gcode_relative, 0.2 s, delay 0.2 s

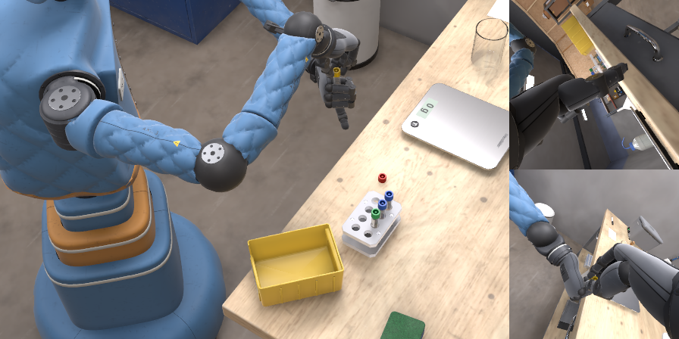R 594 -158 155, 1 0 -100, 79 61 1, 5, tips 19 38 122, 24 57 125, 6 61 127, -14 43 56. L 661 -185 77, 85 -53 -2, 53 85 -6, 0, tips 104 -55 75, 25 -45 55, 6 -43 51, -14 -43 54. Camera 314 -1375 1409, 5 62 -78, 98 -17 -7

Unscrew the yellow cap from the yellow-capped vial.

T1 G91 G1 X-1.2 Y-0.9 Z0.1 A0.0 B0.0 C0.0 S0.0
T1 M100 (thumb) -0.9 -1.3 -0.2
T1 M100 (middle) 0.0 -0.1 -1.4
T2 G91 G1 X-0.3 Y-0.2 Z-0.2 A-0.2 B0.3 C0.0 S0.0
